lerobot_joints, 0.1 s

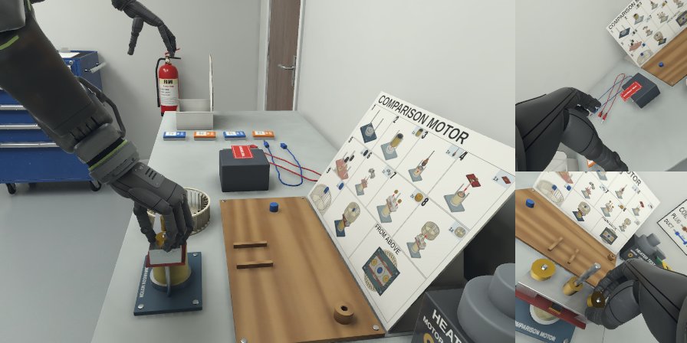R joints 128 28 -133 134 61 -65 120, 438 -108 968, 0 0 -100, 99 -17 0, 21, tips 15 21 104, 18 55 106, 4 54 105, -10 47 102, -24 49 91. L joints 43 115 -20 118 107 -67 19, 384 420 1169, 0 0 -100, -100 0 0, 81, tips 13 10 103, 18 -89 104, 3 -90 105, -11 -90 102, -24 -88 86. Torso joints 704. Base. Camera 487 -562 1266, 16 90 -40, 99 -16 4
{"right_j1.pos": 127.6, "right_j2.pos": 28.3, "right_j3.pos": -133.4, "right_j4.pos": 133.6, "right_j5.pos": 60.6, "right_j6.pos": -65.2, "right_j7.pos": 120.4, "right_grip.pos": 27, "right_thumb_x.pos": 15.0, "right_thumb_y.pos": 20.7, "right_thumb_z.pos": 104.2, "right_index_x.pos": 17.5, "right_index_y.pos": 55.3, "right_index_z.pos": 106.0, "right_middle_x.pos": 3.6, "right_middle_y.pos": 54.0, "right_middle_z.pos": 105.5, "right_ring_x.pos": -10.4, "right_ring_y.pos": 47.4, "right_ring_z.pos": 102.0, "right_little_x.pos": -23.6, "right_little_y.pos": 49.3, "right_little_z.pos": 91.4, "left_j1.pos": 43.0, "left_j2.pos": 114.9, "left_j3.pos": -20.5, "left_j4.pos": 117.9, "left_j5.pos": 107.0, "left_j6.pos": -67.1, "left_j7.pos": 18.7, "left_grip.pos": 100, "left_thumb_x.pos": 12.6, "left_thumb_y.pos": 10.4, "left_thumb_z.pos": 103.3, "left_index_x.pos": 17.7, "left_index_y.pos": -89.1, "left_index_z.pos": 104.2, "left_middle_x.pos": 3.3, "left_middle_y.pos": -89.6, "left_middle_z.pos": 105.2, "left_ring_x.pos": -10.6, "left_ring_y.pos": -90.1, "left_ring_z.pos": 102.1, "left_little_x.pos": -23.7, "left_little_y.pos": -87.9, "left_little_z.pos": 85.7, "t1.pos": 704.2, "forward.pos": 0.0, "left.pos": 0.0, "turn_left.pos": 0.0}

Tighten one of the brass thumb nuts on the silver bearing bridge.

{"right_j1.pos": 126.8, "right_j2.pos": 30.0, "right_j3.pos": -132.6, "right_j4.pos": 134.1, "right_j5.pos": 59.2, "right_j6.pos": -64.9, "right_j7.pos": 117.4, "right_grip.pos": 23, "right_thumb_x.pos": 12.5, "right_thumb_y.pos": 20.7, "right_thumb_z.pos": 103.8, "right_index_x.pos": 17.5, "right_index_y.pos": 50.6, "right_index_z.pos": 104.9, "right_middle_x.pos": 4.0, "right_middle_y.pos": 52.5, "right_middle_z.pos": 105.3, "right_ring_x.pos": -10.4, "right_ring_y.pos": 47.3, "right_ring_z.pos": 102.0, "right_little_x.pos": -23.4, "right_little_y.pos": 49.2, "right_little_z.pos": 91.4, "left_j1.pos": 43.2, "left_j2.pos": 114.9, "left_j3.pos": -20.7, "left_j4.pos": 117.9, "left_j5.pos": 107.0, "left_j6.pos": -67.1, "left_j7.pos": 18.5, "left_grip.pos": 100, "left_thumb_x.pos": 12.6, "left_thumb_y.pos": 10.4, "left_thumb_z.pos": 103.3, "left_index_x.pos": 17.7, "left_index_y.pos": -89.1, "left_index_z.pos": 104.2, "left_middle_x.pos": 3.3, "left_middle_y.pos": -89.6, "left_middle_z.pos": 105.2, "left_ring_x.pos": -10.6, "left_ring_y.pos": -90.1, "left_ring_z.pos": 102.1, "left_little_x.pos": -23.7, "left_little_y.pos": -87.9, "left_little_z.pos": 85.7, "t1.pos": 704.2, "forward.pos": 0.0, "left.pos": 0.1, "turn_left.pos": 0.0}
